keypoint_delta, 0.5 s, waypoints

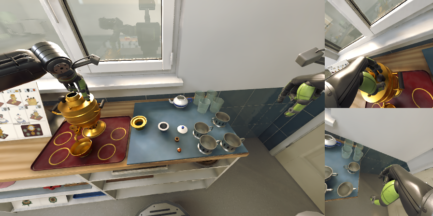R 407 243 278, 1 100 -1, 39 0 92, 38, tips 15 10 124, 15 84 125, 6 43 74, -10 40 66, -22 39 60. L -350 300 416, -1 100 0, 55 0 -84, 27, tips 15 -26 124, 24 -68 125, 6 -68 125, -10 -40 65, -21 -39 59. Base. Head -6 42. Camera 545, 0 67 74, 100 0 0

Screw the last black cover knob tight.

R500500500497499495501499504t500500500i500500500m500500500r500500500l500500500 L498501500497499506508499493t500497500i500504500m501505500r500500501l500500500 B500500500
